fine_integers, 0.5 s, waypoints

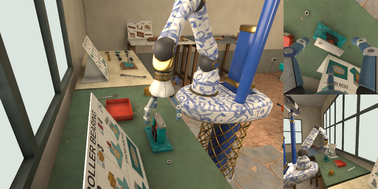R 419 268 130, -1 1 -100, 1 100 1, 122, tips 0 -69 147, 60 34 147, -60 34 147. Base. Camera 624 802 508, -21 -86 -46, -97 22 2
41882,26760,13049,-102,-31305,-206,12188,0,-6936,14655,5952,3426,14697,-5952,3448,14664,0,0,0

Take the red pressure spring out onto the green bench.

41735,26709,10220,-122,-31307,-202,12217,0,-6910,14656,5972,3433,14695,-5978,3469,14657,9,7,-2
